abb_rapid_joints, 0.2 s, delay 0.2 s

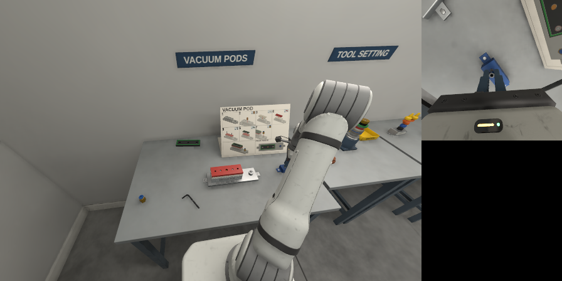R joints 41 35 103 0 42 -101, 463 -349 53, 0 1 -100, 86 -51 -1, 11. Torso joints 513. Base. Camera 7 137 691, 74 -11 -67, -15 -99 0
MoveAbsJ [41.0,35.0,103.5,0.2,41.9,-100.5], vmax, fine, tool0;
g_MoveTo 11.5;
Set_torso [512.7];
Set_base [0.0,0.0,0.0];

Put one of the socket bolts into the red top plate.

MoveAbsJ [37.9,27.4,106.5,0.1,46.5,-104.4], vmax, fine, tool0;
g_MoveTo 0.0;
